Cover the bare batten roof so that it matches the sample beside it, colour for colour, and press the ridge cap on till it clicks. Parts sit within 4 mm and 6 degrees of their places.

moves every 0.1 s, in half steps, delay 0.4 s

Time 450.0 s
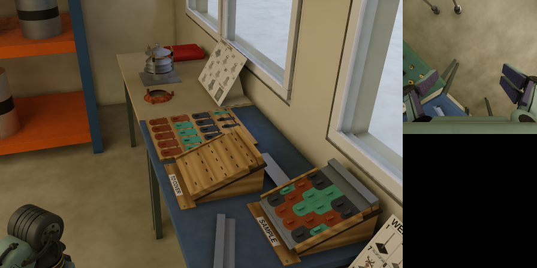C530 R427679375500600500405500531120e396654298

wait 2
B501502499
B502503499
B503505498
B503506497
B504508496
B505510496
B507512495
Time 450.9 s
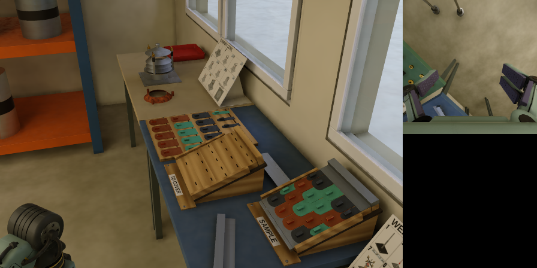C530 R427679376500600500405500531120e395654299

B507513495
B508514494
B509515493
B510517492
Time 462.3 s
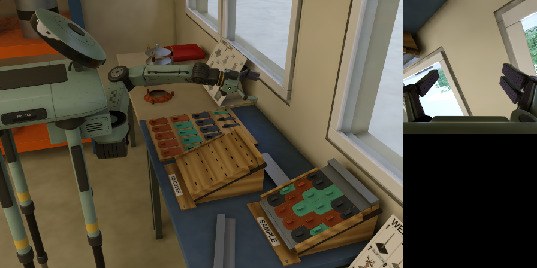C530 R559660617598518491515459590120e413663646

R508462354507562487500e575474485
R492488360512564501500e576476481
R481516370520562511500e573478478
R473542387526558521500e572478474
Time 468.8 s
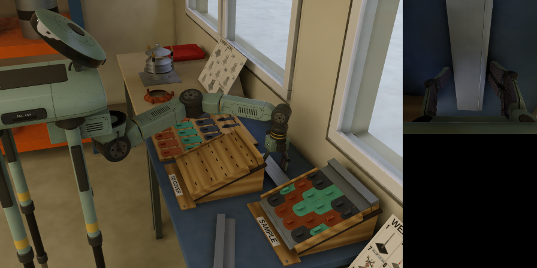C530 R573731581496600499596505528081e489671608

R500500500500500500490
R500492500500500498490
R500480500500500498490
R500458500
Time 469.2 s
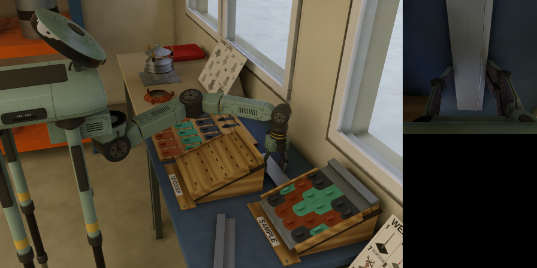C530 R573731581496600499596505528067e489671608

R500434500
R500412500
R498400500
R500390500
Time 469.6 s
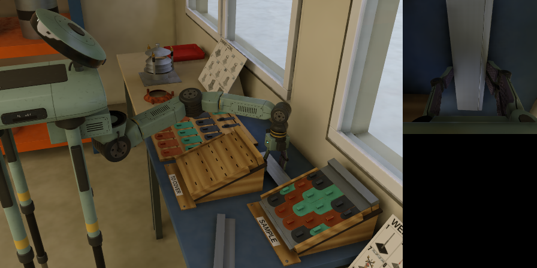C530 R573727581496600499596504528066e488669608

R500388500
R492394492501504502500
R480400479501512502500
R467416465506526501500
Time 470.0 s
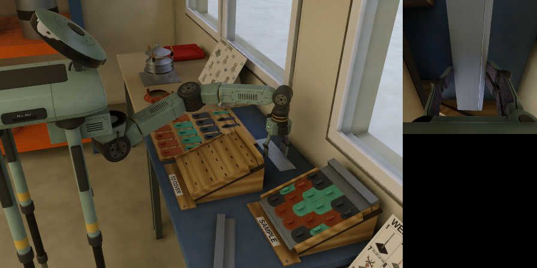C530 R573706581497600498596504528066e488659603

R459442457510546502500
R457464455509560504500
R457476455509562504500
R457482457511562505500
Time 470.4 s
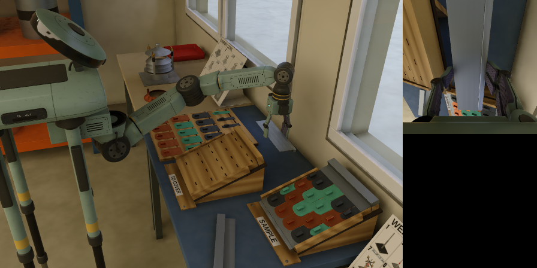C530 R568684576496600501598504518066e487650597

R455488454511562505500
R456492453509562504500
R454494452509564504500
R454496452509564504500
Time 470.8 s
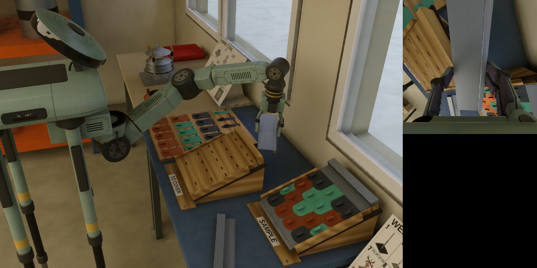C530 R559678567496599511596507472066e483644597

R456498453509562504500
R456502453511564505500
R456504453511562505500
R456506453509562504500e501504504
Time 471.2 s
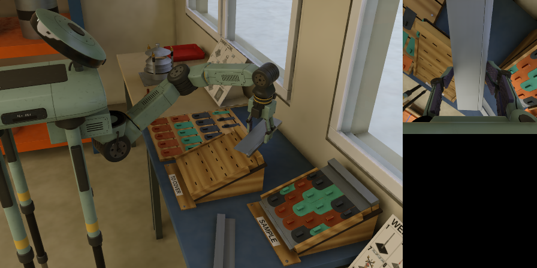C530 R549677556502598520572513432066e480641599

R456508453509564504500
R458512453509562504500
R456514451511564505500
R458516453509562504500
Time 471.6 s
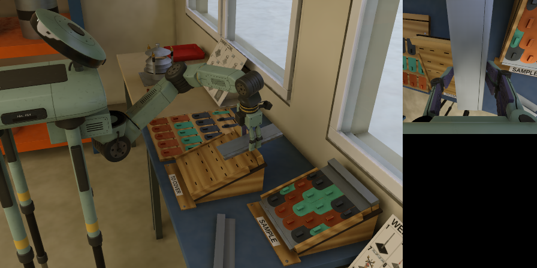C530 R539678546511596526531521407066e479640600

R456520453509562504500
R457522455509562504500
R460526453511564505500
R461528456511562505500e517522496
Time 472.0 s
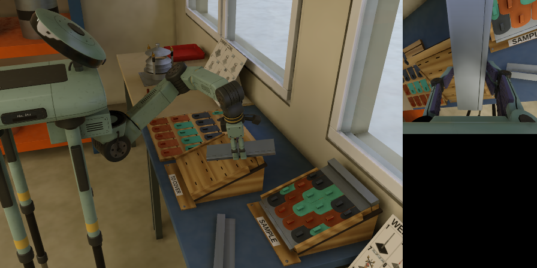C530 R530680537520594526490529405066e479640600

R461532458509564504500
R463538458509564504500
R466544461509562504500
R471552468509552504500
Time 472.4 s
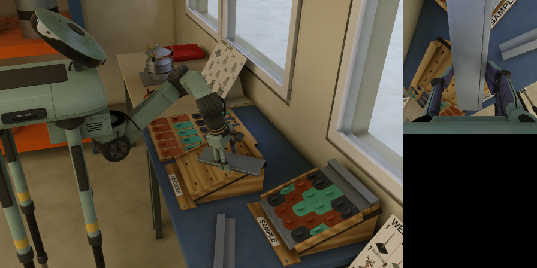C530 R521686527529593523447535423066e481642600

R475558474505540503500
R484552482503526503500
R492538492
R497522497
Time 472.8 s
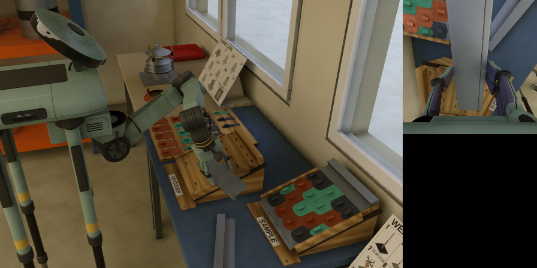C530 R513695518535592514417538459066e485648599

hold
R500502502500500500500
hold
hold
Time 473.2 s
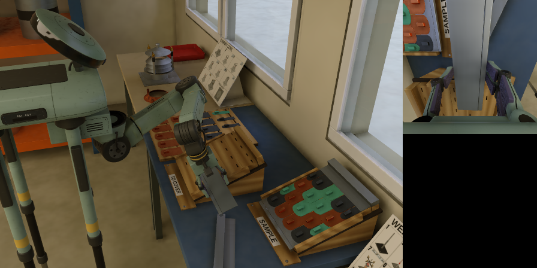C530 R510705515536593511411538474066e488653599

R500498500 B500502500
B499506500
B497512500
B495519500
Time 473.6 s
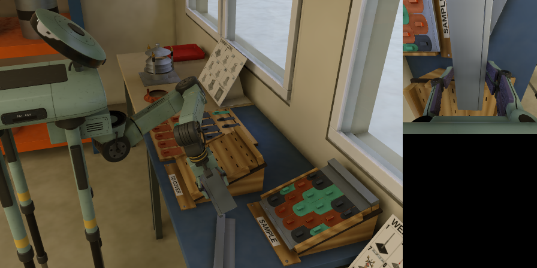C530 R510705515536593511411538474066e488653599

B494525500
B493531499
B493534499
B492537500
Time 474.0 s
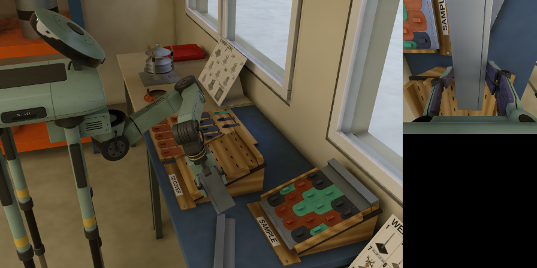C530 R508705518536593511411538474066e486653601

B492539500
B491541499
B491541499
B491539500
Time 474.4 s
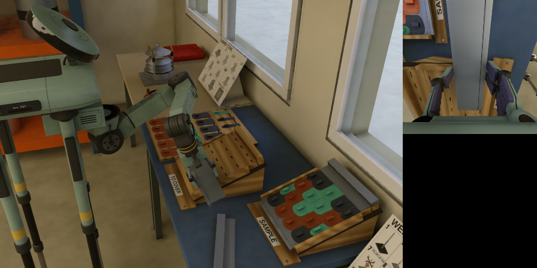C530 R500705530536593511411538474066e479653612

B492535500
B493531500
B494528499
B495523500
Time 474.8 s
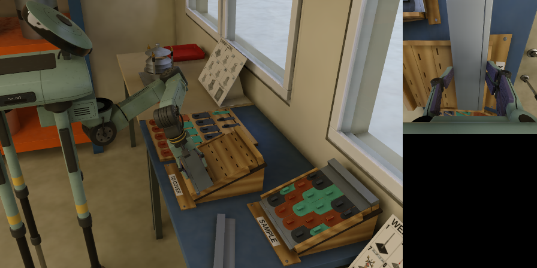C530 R490705545536593511411538474066e470653627

B496518500
B498511500
hold
hold
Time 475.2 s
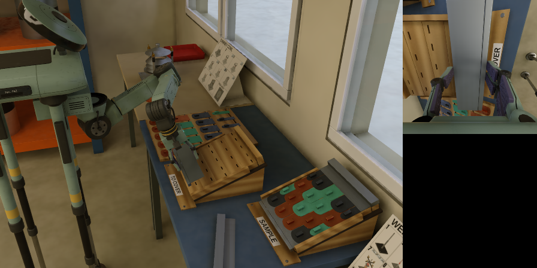C530 R482705558536593511411538474066e461653641

hold
hold
hold
hold
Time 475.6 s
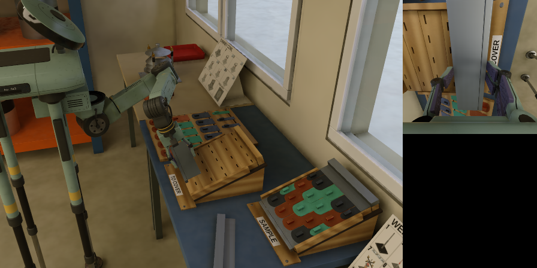C530 R481705560536593511411538474066e459653644

R498510500
R496522499
R494536499
R494546499
R500544500
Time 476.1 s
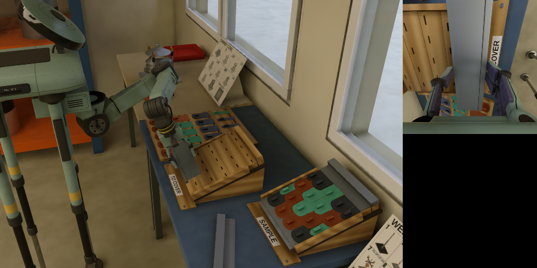C530 R481705560536593511411538474066e459653644

R504536501
R506524501500500500500
R506514501
hold
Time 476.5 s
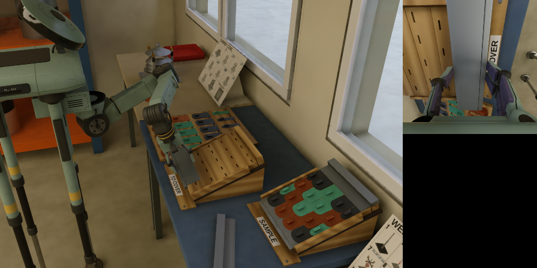C530 R480714560536592511411538474066e461657643

hold
hold
hold
R500500500
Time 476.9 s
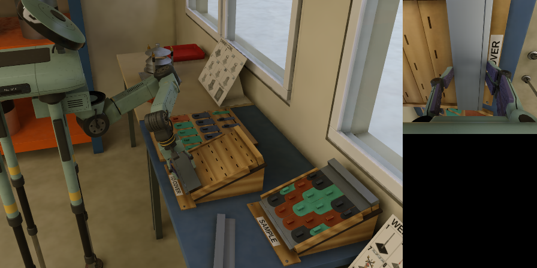C530 R481719560536592511411538474066e461658644

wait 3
R501506502
R501512502
R503512503
R504510501
R502508500
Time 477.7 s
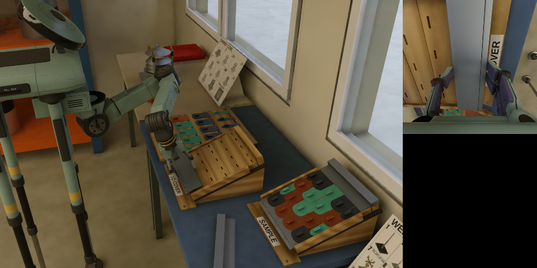C530 R481719560536592511411538474066e461658644

R502506500
R502504500
hold
hold
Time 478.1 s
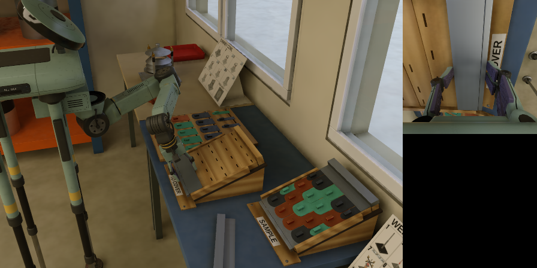C530 R482722561536592511411538474066e462660644

R500500500500500500512
hold
hold
hold
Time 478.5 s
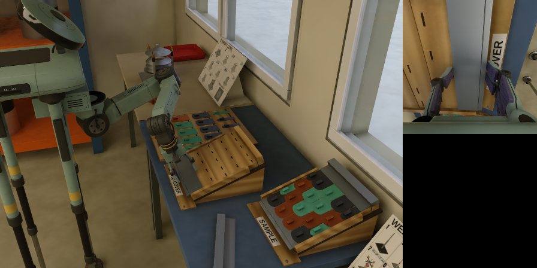C530 R482722561537592511411538474066e462660644

hold
R496492499
R490480498
R484464496
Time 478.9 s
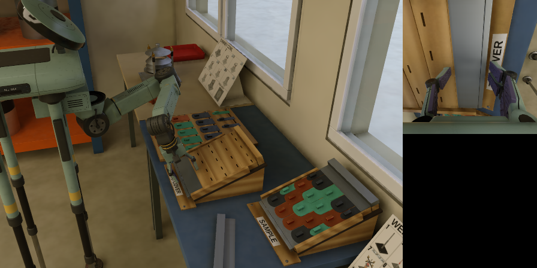C530 R482722561537592511411538474079e462660644

R483458494
R488472497
R496490499
hold
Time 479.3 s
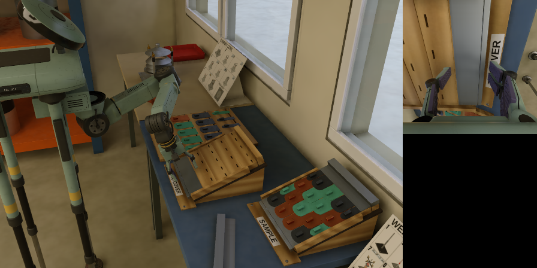C530 R481719560536592511411538474079e461659644

hold
R499488504500500500460
R497476512498498500460
R503470531498490501460
R510468554495482503460e473504545
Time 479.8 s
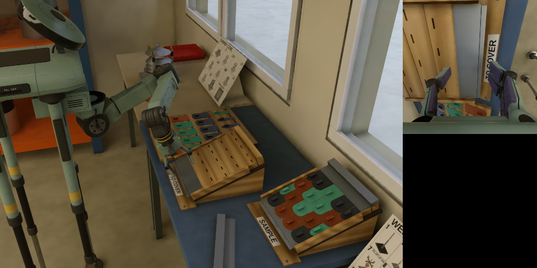C530 R479714560537592511411538474079e460656643

R520470574493468504460
R524476590488454506500
R527482595488448506500
R531488598488446507500
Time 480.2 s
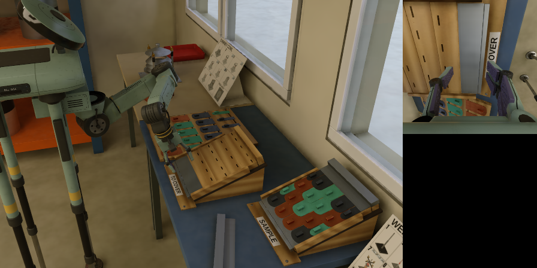C530 R479710563536593511412538471066e458655647

R533492596488446507500
R533496596488444507500
R533500596488446507500
R535502596488444507500
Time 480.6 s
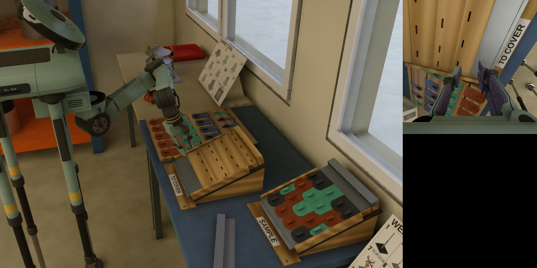C530 R484705581528595514424531442031e449657661

R535506596488444506500e463522535
R534510594488446506500e467518529
R534516594486446507500e460492521
R534520594486446507500e463488518
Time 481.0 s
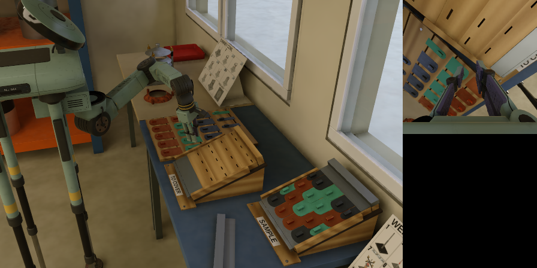C530 R492704602516598513453520414026e438660672

R533526588488450506500
R531534579491456504500
R526542566493468503500
R519544550498480501500
